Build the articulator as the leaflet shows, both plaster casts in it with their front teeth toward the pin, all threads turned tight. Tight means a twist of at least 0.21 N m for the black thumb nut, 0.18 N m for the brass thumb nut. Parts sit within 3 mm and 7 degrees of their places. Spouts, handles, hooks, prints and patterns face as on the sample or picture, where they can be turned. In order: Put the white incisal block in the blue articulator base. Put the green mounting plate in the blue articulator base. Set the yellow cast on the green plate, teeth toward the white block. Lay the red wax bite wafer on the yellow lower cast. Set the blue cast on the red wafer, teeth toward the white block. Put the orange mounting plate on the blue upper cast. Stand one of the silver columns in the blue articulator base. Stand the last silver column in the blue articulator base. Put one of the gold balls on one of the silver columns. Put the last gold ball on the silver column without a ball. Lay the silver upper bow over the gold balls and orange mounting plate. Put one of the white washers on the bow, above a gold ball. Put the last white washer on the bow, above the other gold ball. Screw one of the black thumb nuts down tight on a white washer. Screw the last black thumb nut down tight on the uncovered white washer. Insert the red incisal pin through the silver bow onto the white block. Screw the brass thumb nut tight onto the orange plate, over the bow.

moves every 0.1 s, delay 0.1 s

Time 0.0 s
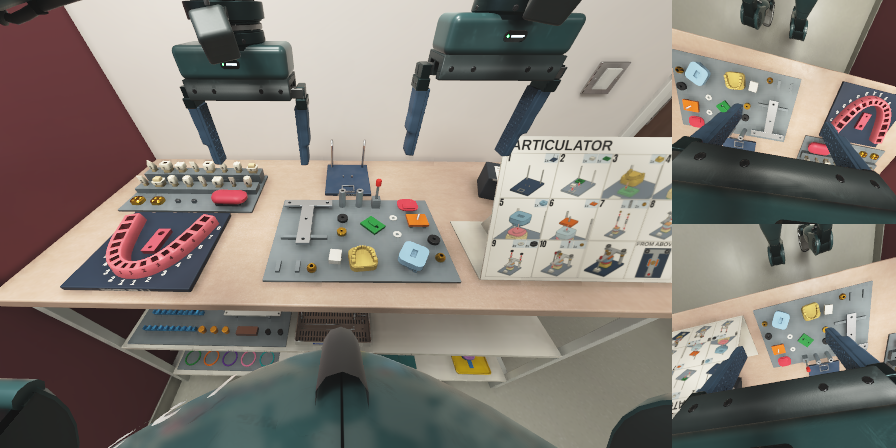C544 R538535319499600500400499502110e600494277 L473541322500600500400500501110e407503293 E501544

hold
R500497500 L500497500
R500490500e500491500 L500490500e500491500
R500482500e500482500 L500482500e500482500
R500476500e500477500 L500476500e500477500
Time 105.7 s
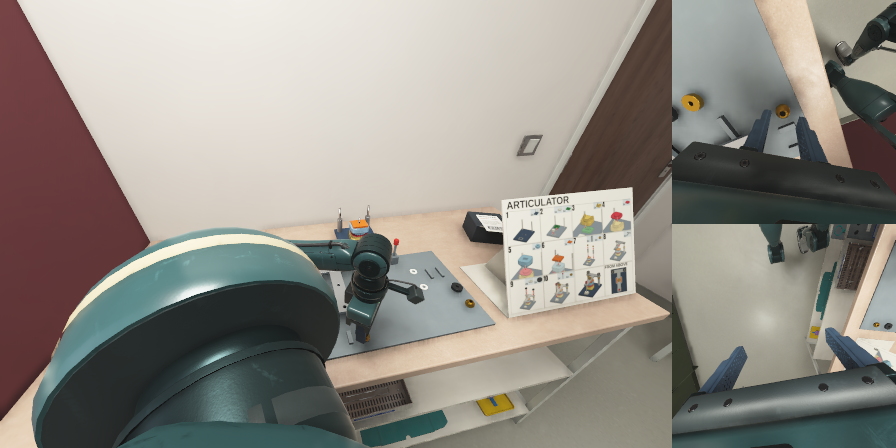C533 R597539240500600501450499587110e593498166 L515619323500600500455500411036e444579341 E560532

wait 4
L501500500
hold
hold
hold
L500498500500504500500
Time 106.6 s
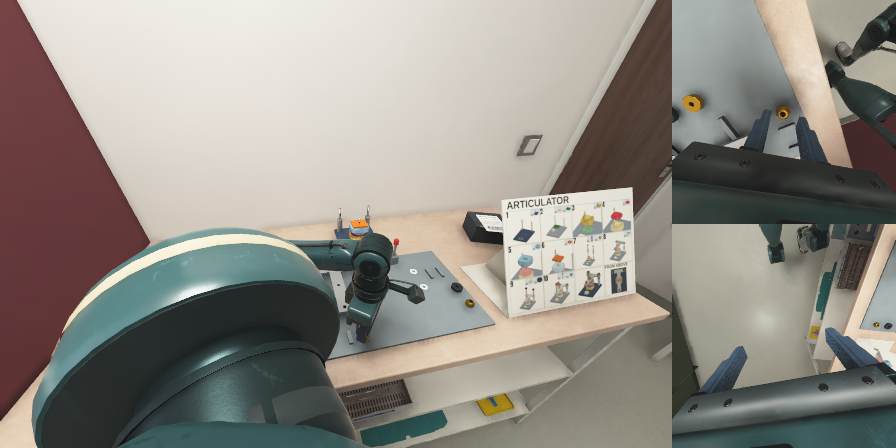C533 R597539240500600501450499587110e593498166 L515619323500600500455500411036e444579341 E560532

L501496500500509500500
L501494500500518500500
L500495500500527500500
L500496500500532500500
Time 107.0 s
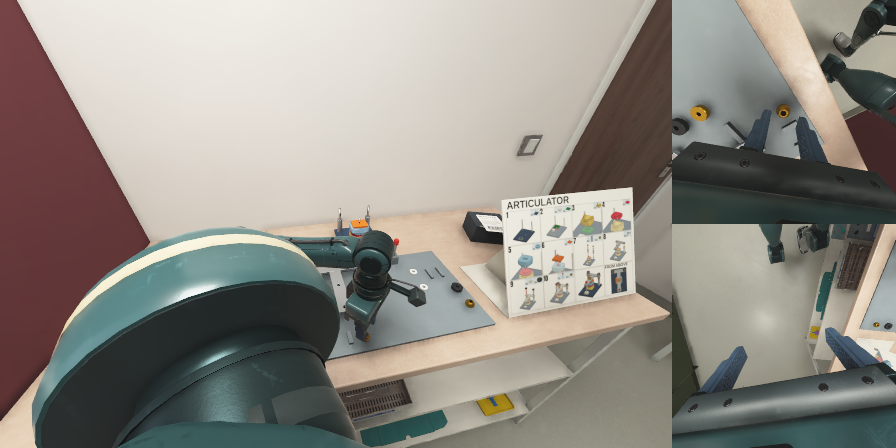C533 R597539240500600501450499587110e593498166 L516617323500600500439500420036e445578342 E560532

L501496500500534500500
L501497500500535500500
L500498500500536500500
L500498500500536499500
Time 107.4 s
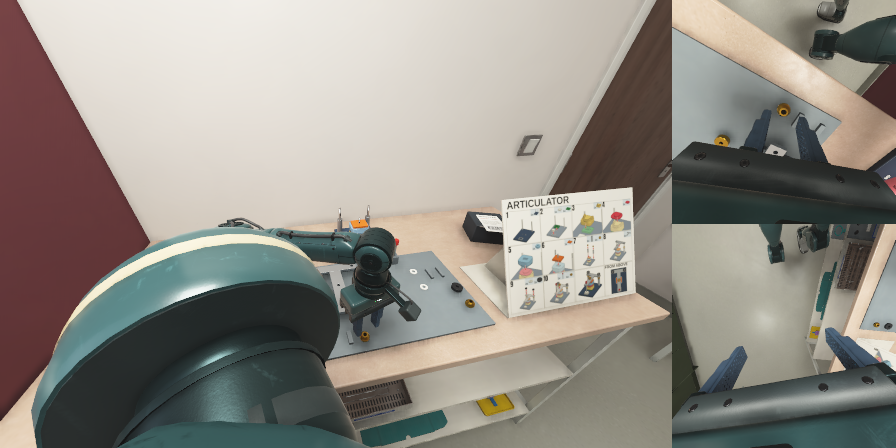C533 R597539240500600501450499587110e593498166 L516616323500600500409500459036e445574344 E560532

L500499500500536500500
L500500500500536500500
L501500500500536500500
L500500500500536500500
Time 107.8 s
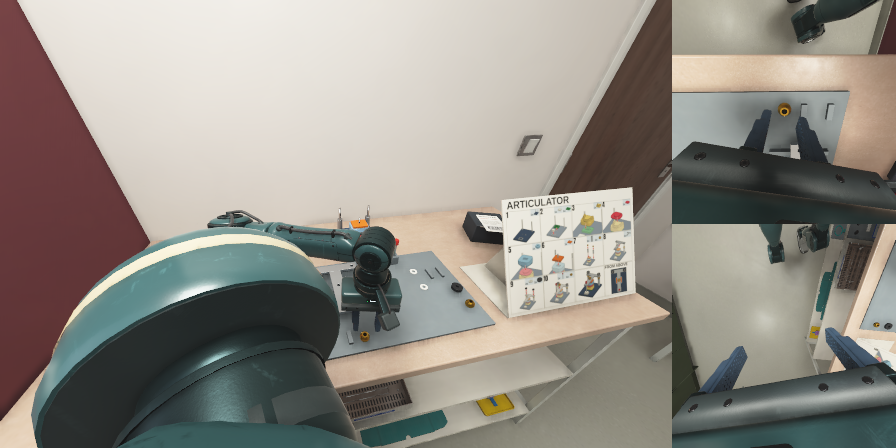C533 R597539240500600501450499587110e593498166 L516616323500600500401500510036e445570346 E560532

L500500500500536500500
L500501500500536500500
L500501500500535500500
L500502500500531500500
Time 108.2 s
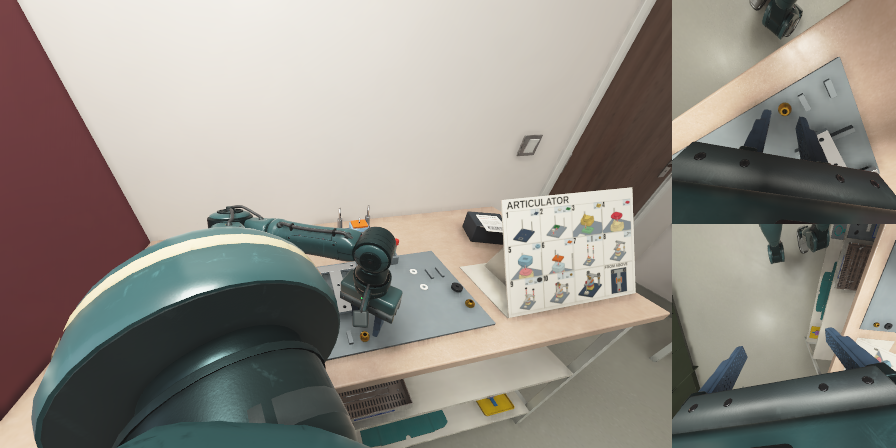C533 R597539240500600501450499587110e593498166 L516616323500600500419500559036e445567347 E560532

L500504500500527500500
L500507501500519500500
L500508501500510500500
L500507500500504500500
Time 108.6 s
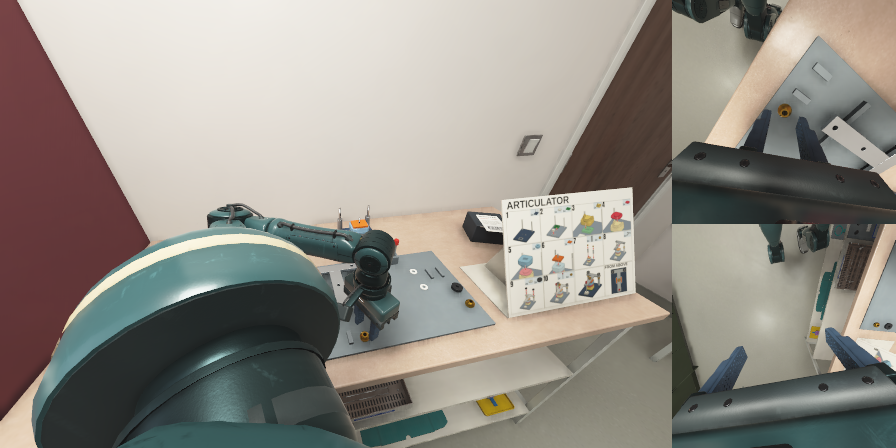C533 R597539240500600501450499587110e593498166 L516618323500600500442500581036e445566347 E560532

L500505500
hold
hold
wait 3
L500505500
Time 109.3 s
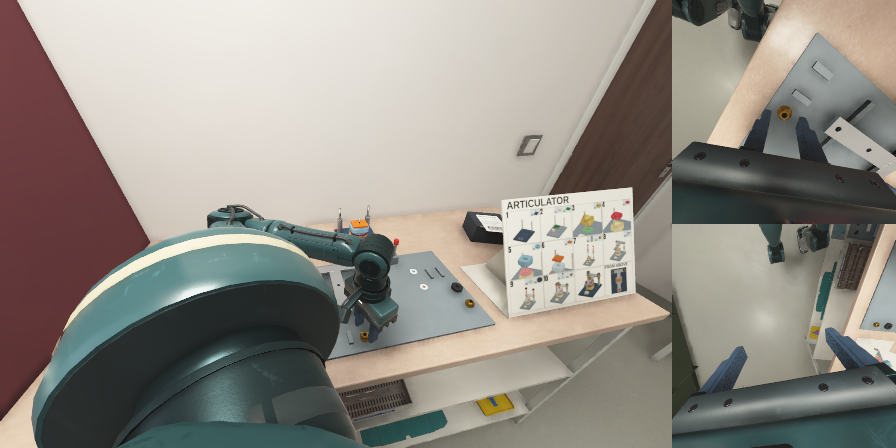C533 R597539240500600501450499587110e593498166 L516620324500600500445500583036e445567347 E560532

L499511500
L499515500
L500515500
L501511500501500500500
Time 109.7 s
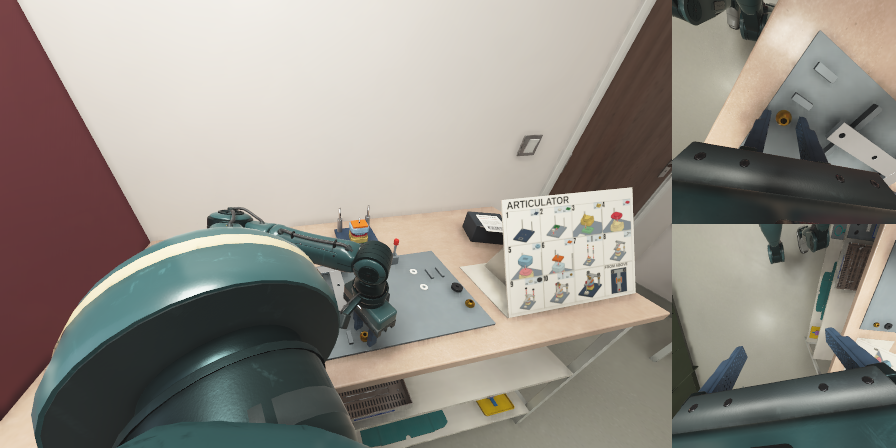C533 R597539240500600501450499587110e593498166 L516624324500600500445500583036e444568346 E560532

L500506500
hold
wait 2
L501500500500500500478
hold
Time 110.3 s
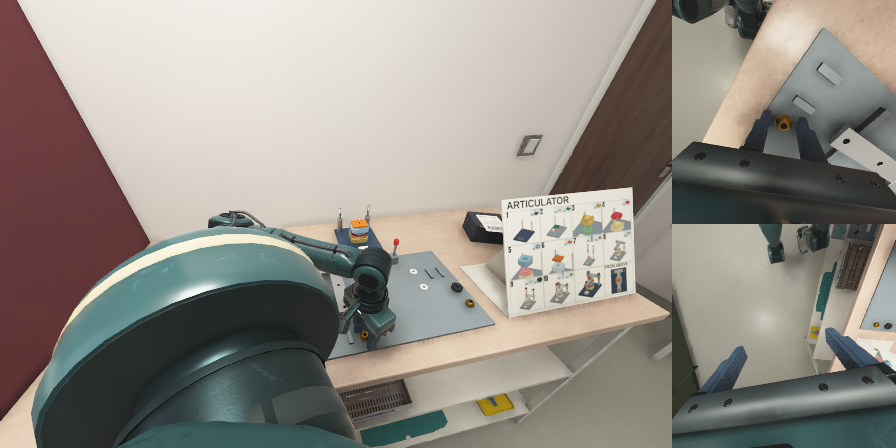C533 R597539240500600501450499587110e593498166 L516627324500600501445499583036e444569346 E560532

L500500500
hold
hold
hold
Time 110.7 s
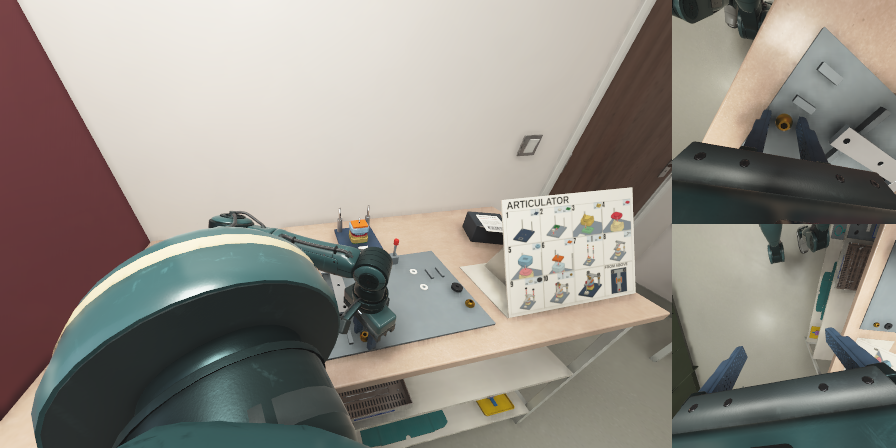C533 R597539240500600501450499587110e593498166 L516627324500600501445499583032e444569346 E560532

hold
hold
hold
L500500500500500500492
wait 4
L500493501
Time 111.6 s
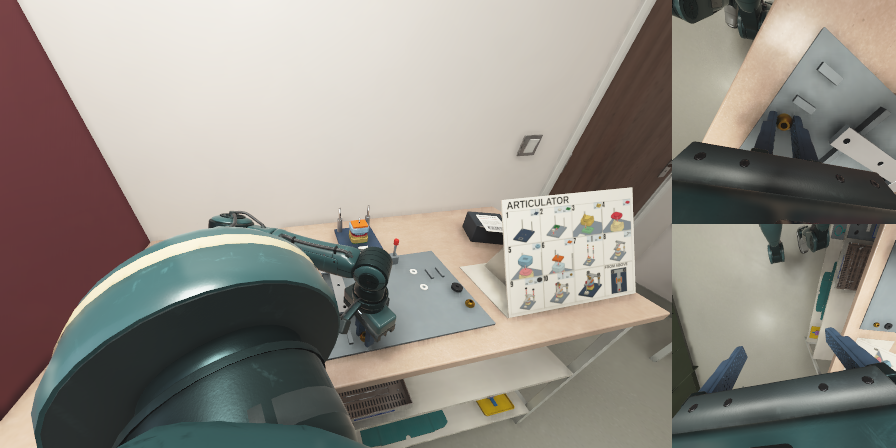C533 R597539240500600501450499587110e593498166 L516627324500600501445499583020e444569346 E560532

L498485504
L493475514
L488470524499499500500
Re500500499 L486471529e490408504
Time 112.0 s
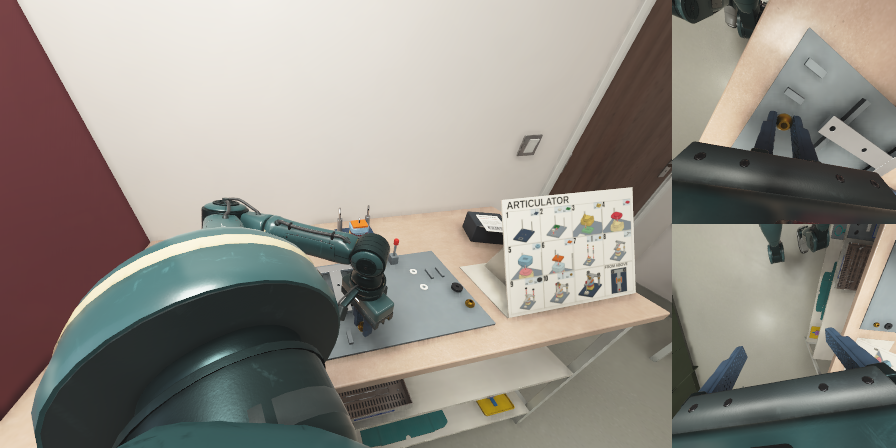C533 R597539240500600501450499587110e593498166 L514619327500600501445499583020e443562347 E560532

L486476530500499500500e494410494
L485479532e495427486
L482479538500498500500e493441481
L479478545500498500500
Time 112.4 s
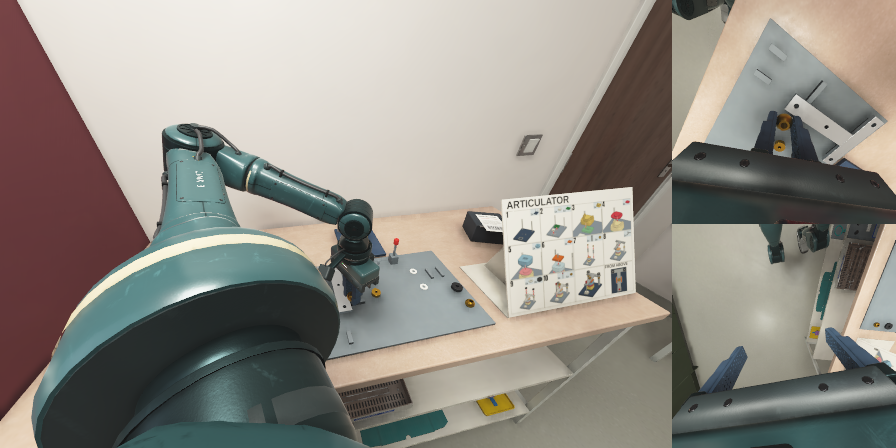C533 R597539240500600501450499587110e593498166 L508609341500600500443500582020e439528346 E560532

L477479548500498500500
L477480548
L477481548501498501500
L477483548
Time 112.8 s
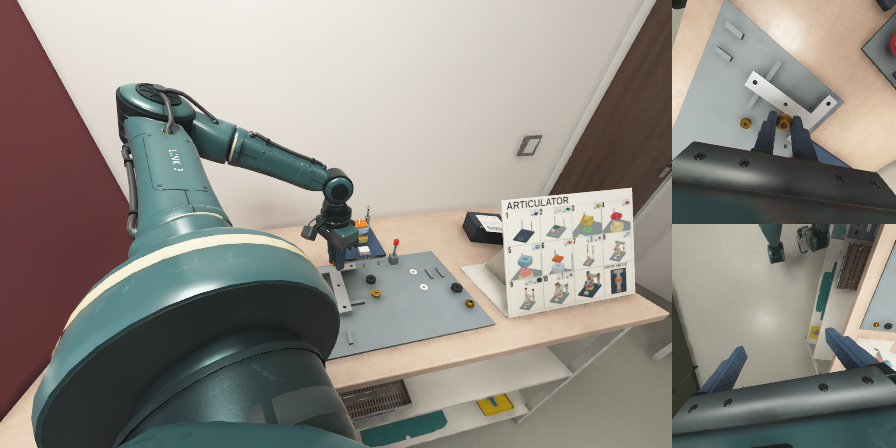C533 R597539240500600501450499587110e593498166 L498601360500600500441500581020e435514338 E560532

L477484548500498501500
L477485549500498500500
L477487550
L476488550501499500500
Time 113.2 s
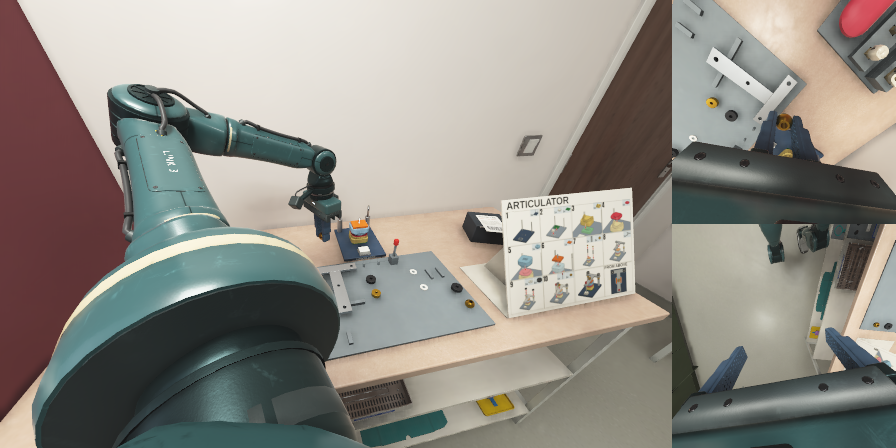C533 R597539240500600501450499587110e593498166 L488594381500600500439500579020e433514336 E560532

L476489550501498500500
L476490551
L476493551500498501500e514522517
L478496548500498501500e519522518
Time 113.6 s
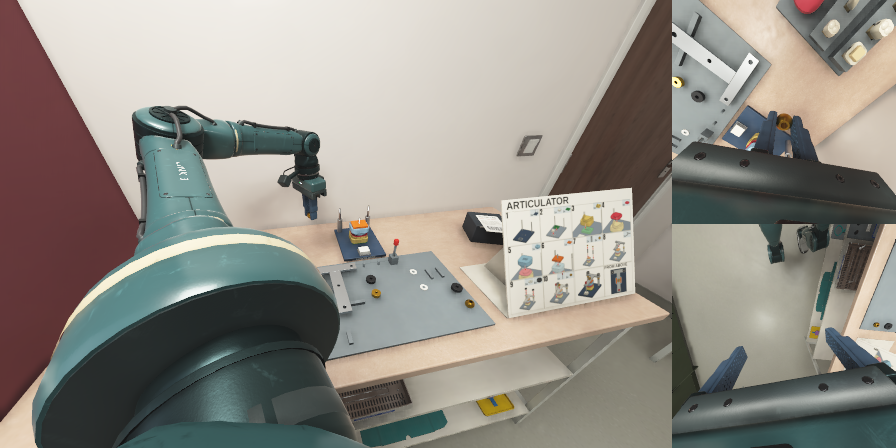C533 R597539240500600501450499587110e593498166 L478589402500600500437500578020e435521341 E560532

L482499538
L487502528501499500500
L488503524501498500500
L488503522
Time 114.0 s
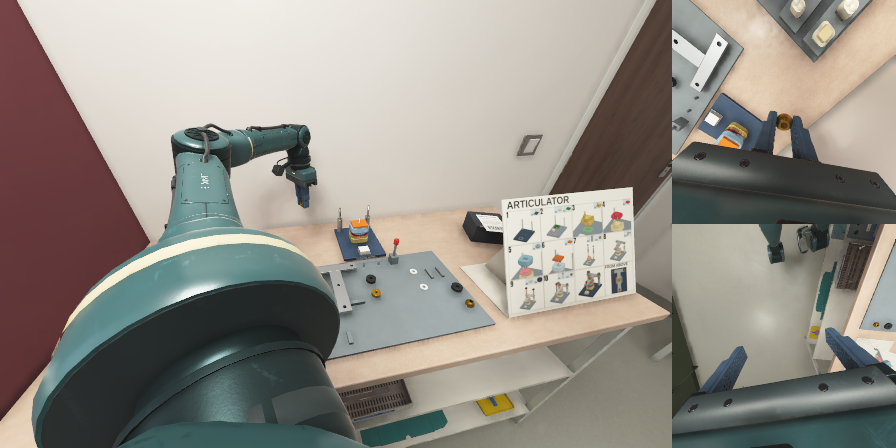C533 R597539240500600501450499587110e593498166 L471589417500600500435500576020e442529347 E560532

L490507521
L492512520
L494514514500499501500
L497510507
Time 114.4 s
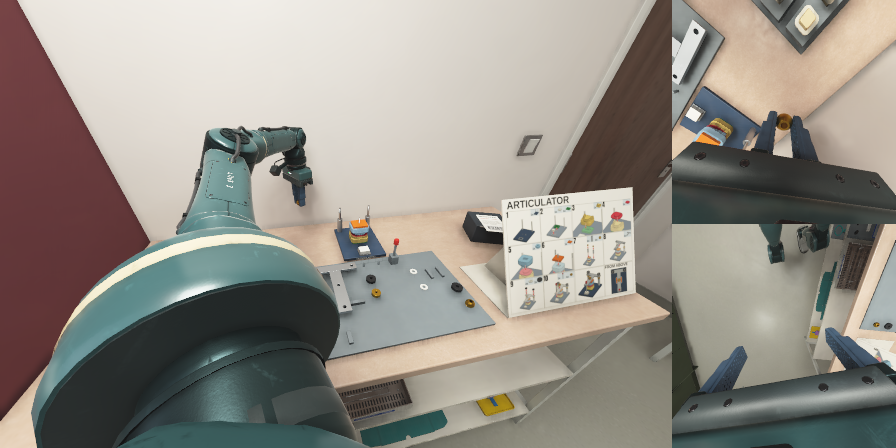C533 R597539240500600501450499587110e593498166 L467592425500600500435500576020e451530351 E560532

hold
hold
hold
L499501500500500500500
hold
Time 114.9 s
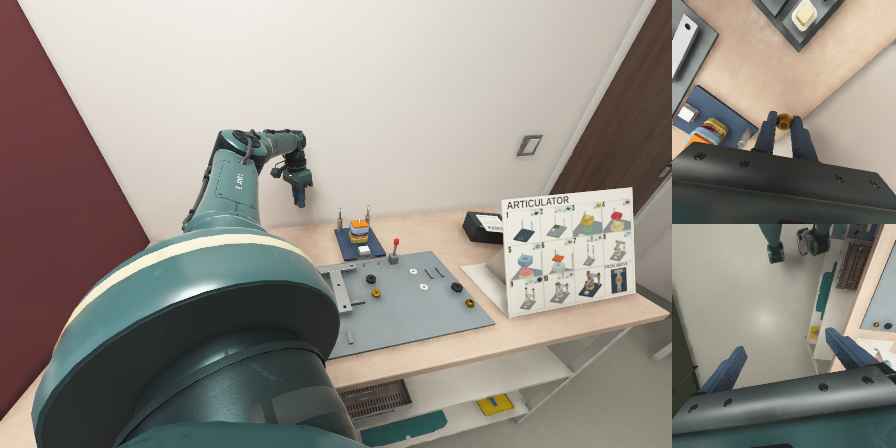C533 R597539240500600501450499587110e593498166 L467594426499600500434500575020e455531353 E560532

B505498500
B514495500
B526491500
L503500500 B538487500
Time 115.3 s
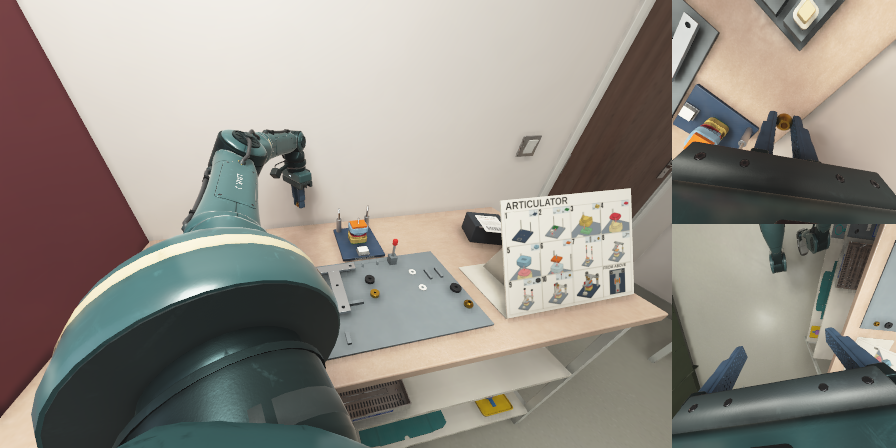C533 R597539240500600501450499587110e594498166 L467594426500600500434500575020e455531353 E560532

B549484500
B557481500
B561479500
B562478500
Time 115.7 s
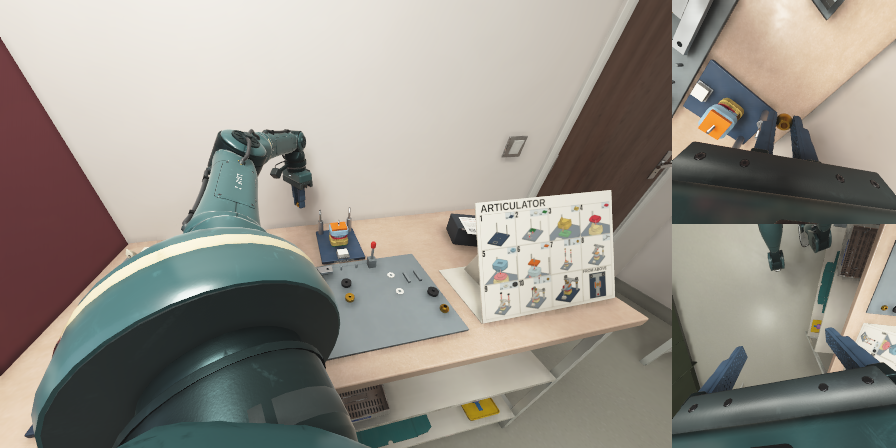C533 R597539240500600501450499587110e593498166 L467594426499600500434500575020e455531352 E560532

B561479500
B557481500
B551483500
B542486500
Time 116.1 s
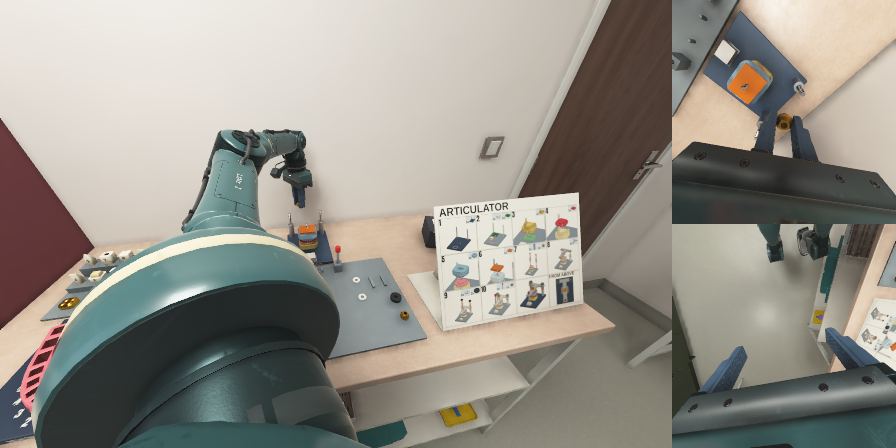C533 R597539240500600501450499587110e593498166 L467594426499600500434500575020e454531352 E560532

B531489500
B519493500
hold
hold
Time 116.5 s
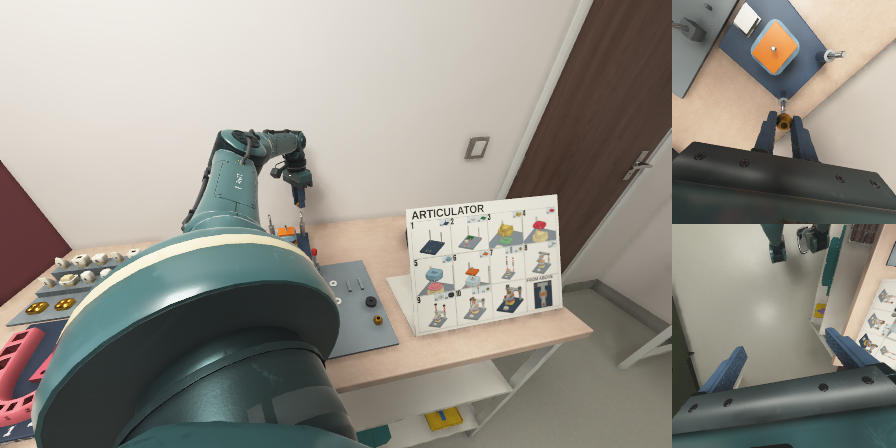C533 R597539240500600501450499587110e594498166 L467594426499600500434500575020e455531352 E560532

hold
hold
hold
hold
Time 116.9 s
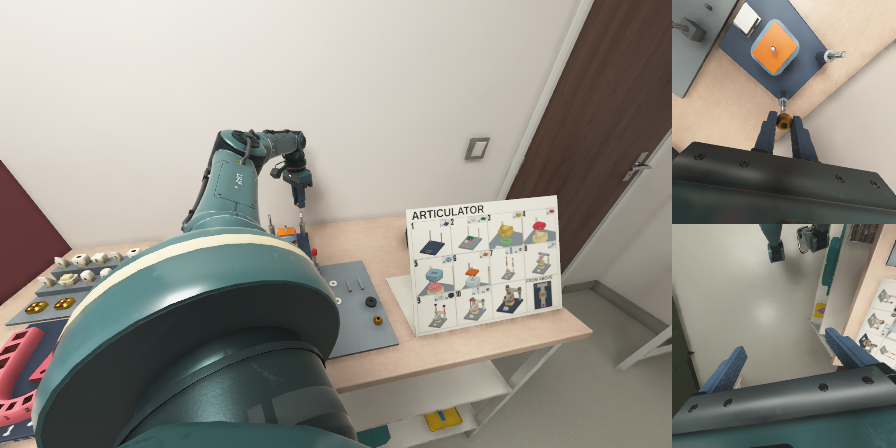C533 R597539240500600501450499587110e593498166 L467594426499600500434500575020e455531352 E560532

hold
hold
hold
L500496500
L500494500
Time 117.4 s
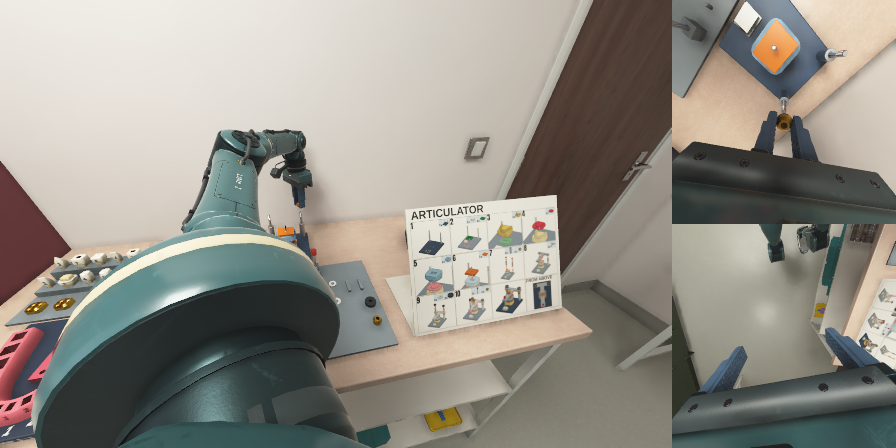C533 R597539240500600501450499587110e593498166 L467594426499600500434500575020e454531352 E560532

L501498501
L502505501
L502511501
L501513500
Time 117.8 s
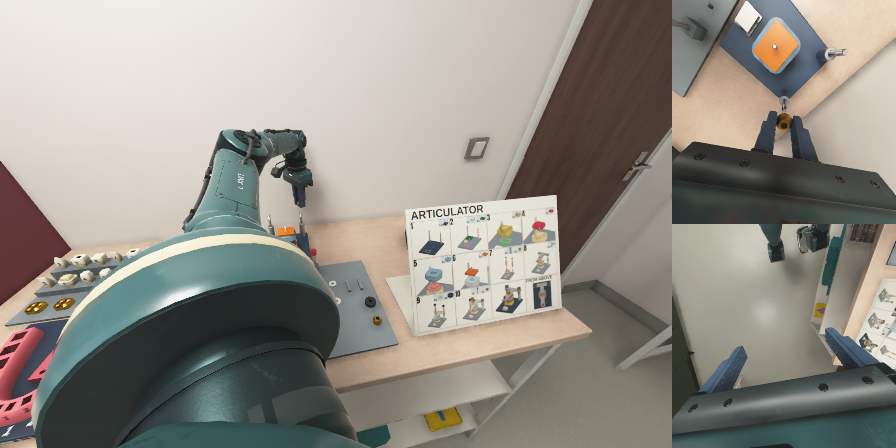C533 R597539240500600501450499587110e593498166 L467594426499600500434500575020e455531353 E560532

L500509500
L500505500
hold
hold
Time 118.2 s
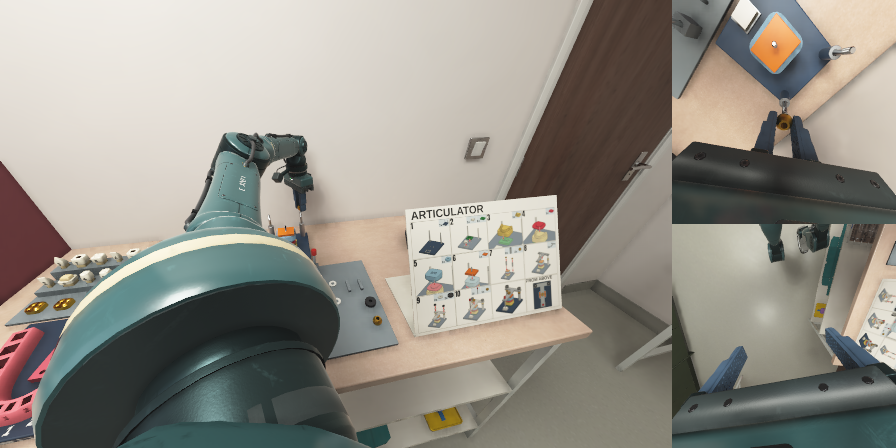C533 R597539240500600501450499587110e593498166 L468598426499600500434500575020e455532353 E560532

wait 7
L499500500
hold
hold
hold
hold
L500502500
L499504500
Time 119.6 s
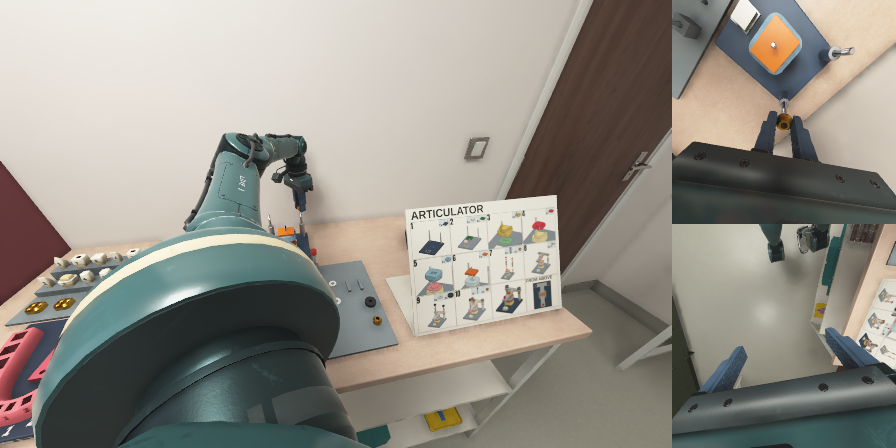C533 R597539240500600501450499587110e593498166 L467598426499600500434500575020e455532353 E560532

L499505500
L500505500
L500505500
L500505500
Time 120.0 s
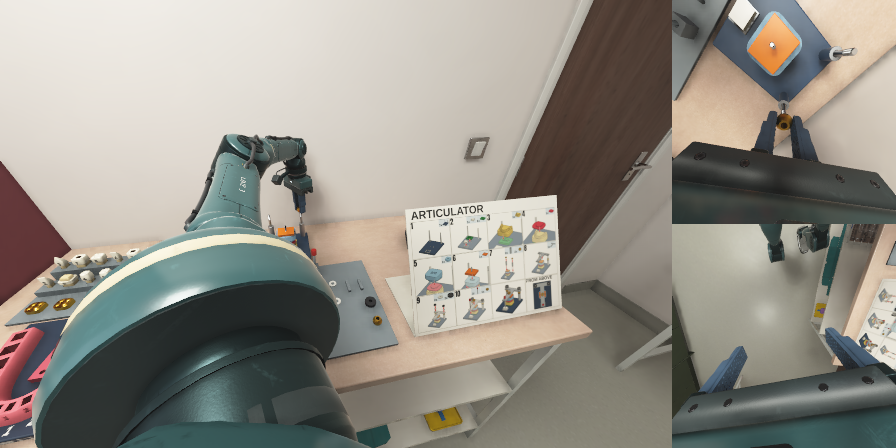C533 R597539240500600501450499587110e593498166 L467599426499600500434500575020e455533353 E560532

L500505500
L500506500
L500506500
L500505500
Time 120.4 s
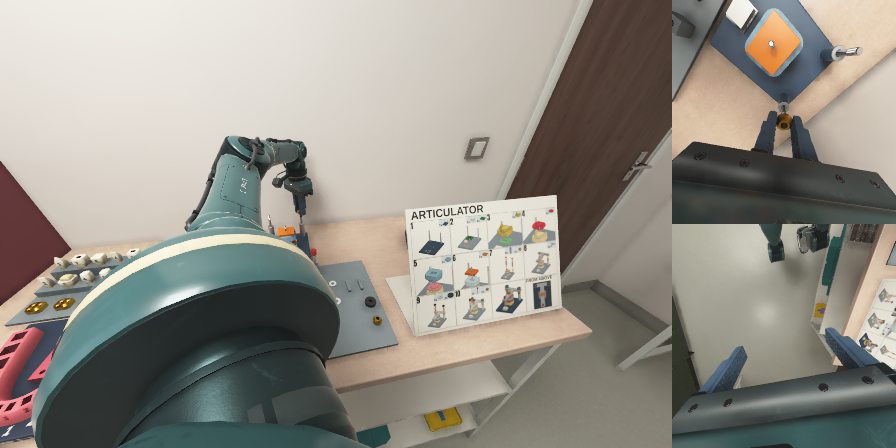C533 R597539240500600501450499587110e593498166 L467602426499600500434500575020e455534353 E560532

L500505500
L500505500
L501504501
L502501502
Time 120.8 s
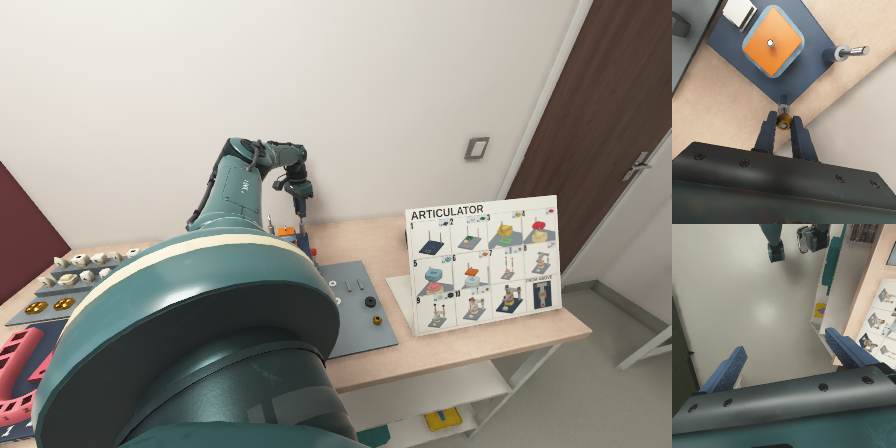C533 R597539240500600501450499587110e593498166 L467604426499600500434500575020e456535353 E560532

L500500500
L498500499
L497500499
L498500501
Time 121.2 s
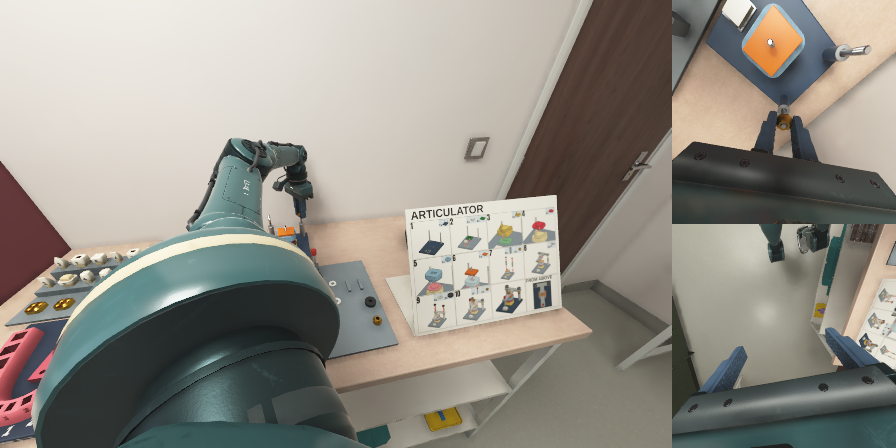C533 R597539240500600501450499587110e593498166 L467604426499600500434500575020e455535353 E560532

L499501501
L501501500
L502501498
L501502499
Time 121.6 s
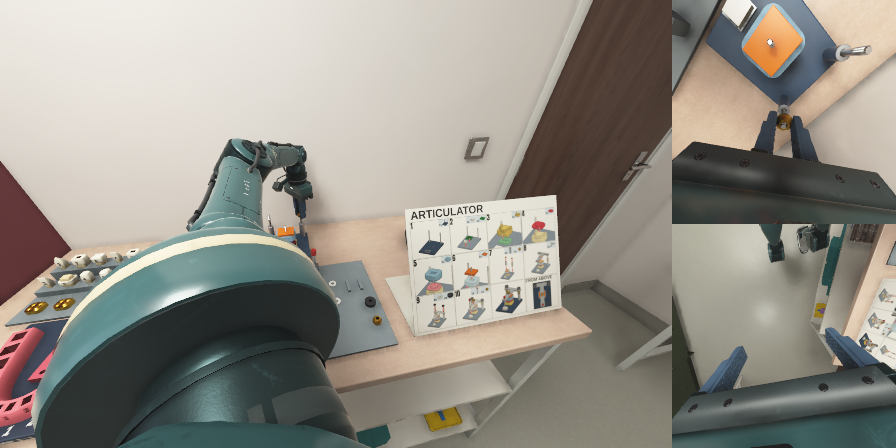C533 R597539240500600501450499587110e593498166 L467605426500600500434500575020e456535353 E560532

L499503501
L499504501
L500505500
L500505500
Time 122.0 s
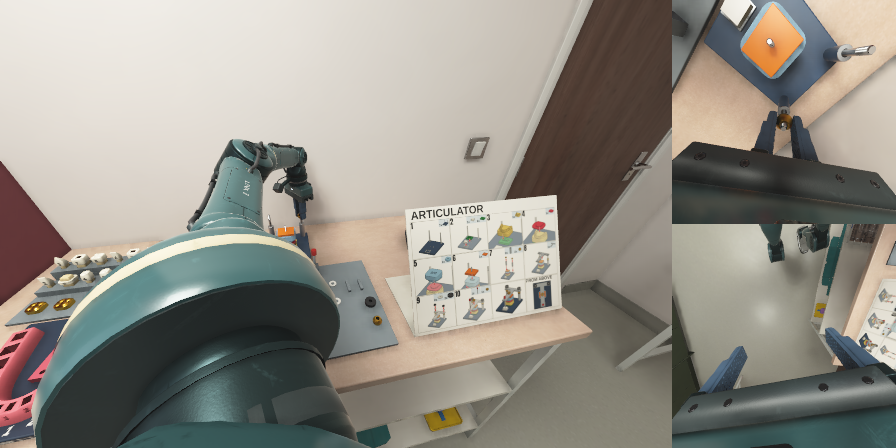C533 R597539240500600501450499587110e593498166 L467606426499600500434500575020e456536354 E560532

L500505500
L500505501
L500505500
L500505500
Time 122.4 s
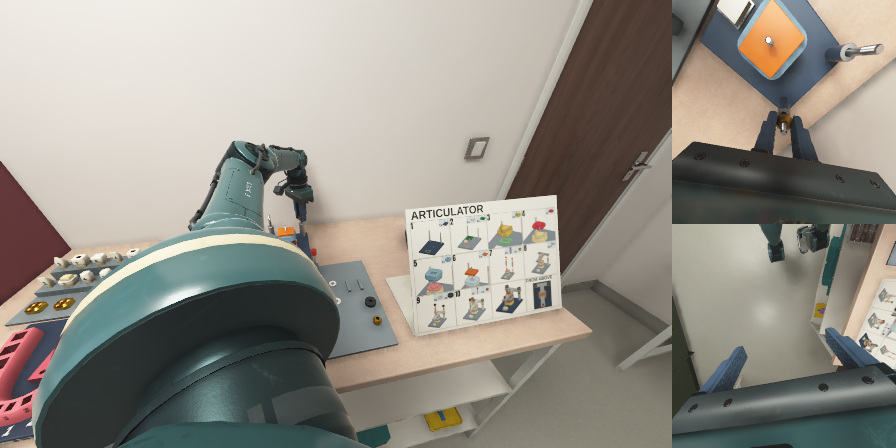C533 R597539240500600501450499587110e593498166 L467608426499600500434500575020e457536354 E560532

L500506500
L500506500
L500505500
hold
